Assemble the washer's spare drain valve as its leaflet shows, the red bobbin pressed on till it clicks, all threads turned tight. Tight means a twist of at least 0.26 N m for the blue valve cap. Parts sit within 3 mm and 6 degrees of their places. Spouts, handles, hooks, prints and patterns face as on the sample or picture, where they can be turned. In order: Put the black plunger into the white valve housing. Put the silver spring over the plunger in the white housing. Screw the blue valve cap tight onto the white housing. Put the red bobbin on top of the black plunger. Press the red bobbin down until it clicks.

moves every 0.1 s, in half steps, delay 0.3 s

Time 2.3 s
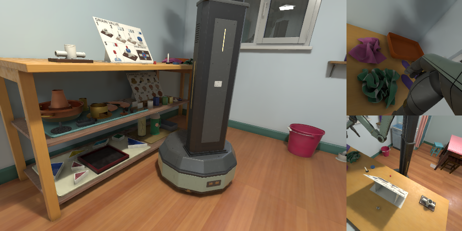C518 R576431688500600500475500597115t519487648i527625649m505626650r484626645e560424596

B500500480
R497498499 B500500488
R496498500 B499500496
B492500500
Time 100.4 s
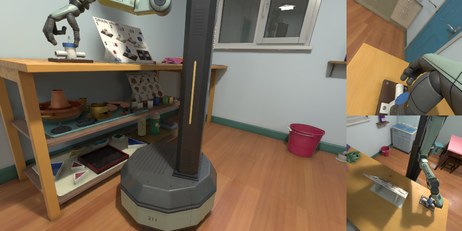C518 R373481460501600500419501441063t523514649i531596650m508597650r486548580e479431480

R462500500t493500500
R463500511t493497500
R463500520t494494500
R459502530t494493500
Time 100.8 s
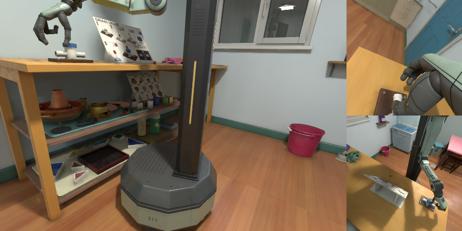C518 R366482455500600500419501442053t523524648i531596650m508597650r486548580e473431479

R458502542t496491500
R481500553t498491500
R508498560t502496500
R534498553t504499500
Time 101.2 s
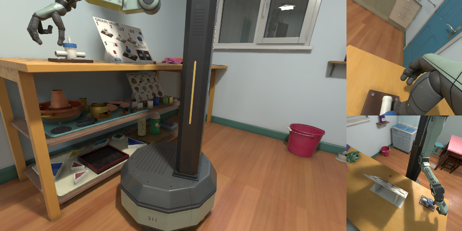C518 R358482458500600500419500441055t517522648i531596650m508597650r486548580e465430480

R551500538
R562502511
R566502489
R553502482
